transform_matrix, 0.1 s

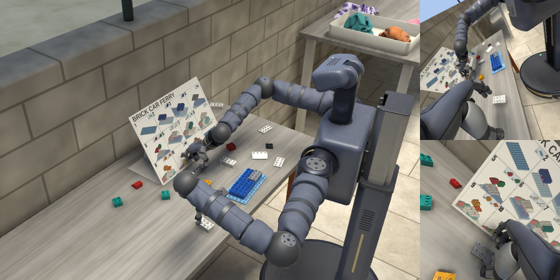R 561 82 35, 1 0 -100, 99 -11 1, 18, tips 17 24 107, 17 70 108, 6 43 74, -10 40 66, -22 39 59. L 358 420 163, 0 0 -100, -18 98 0, 76, tips 15 -1 124, 24 -93 125, 6 -93 125, -10 -40 66, -21 -39 60. Base. Camera -128 1362 1177, 36 -74 -57, -90 -44 0
right matrix: 0.111 0.994 0.012 0.561 0.994 -0.111 -0.003 0.082 -0.002 0.013 -1.000 0.035; gripper: 0.018; thumb: 0.017 0.024 0.107; index: 0.017 0.070 0.108; middle: 0.006 0.043 0.074; ring: -0.010 0.040 0.066; little: -0.022 0.039 0.059
left matrix: -0.984 -0.176 -0.004 0.358 -0.176 0.984 0.001 0.420 0.004 0.001 -1.000 0.163; gripper: 0.076; thumb: 0.015 -0.001 0.124; index: 0.024 -0.093 0.125; middle: 0.006 -0.093 0.125; ring: -0.010 -0.040 0.066; little: -0.021 -0.039 0.060
base: 0.000 0.000 0.000

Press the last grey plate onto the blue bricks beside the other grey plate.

right matrix: 0.103 0.994 0.020 0.561 0.995 -0.103 0.001 0.083 0.003 0.020 -1.000 0.012; ring: -0.010 0.040 0.065; little: -0.021 0.039 0.060
left matrix: -0.984 -0.176 -0.004 0.358 -0.176 0.984 0.001 0.420 0.004 0.002 -1.000 0.163; ring: -0.010 -0.040 0.065; little: -0.022 -0.039 0.059
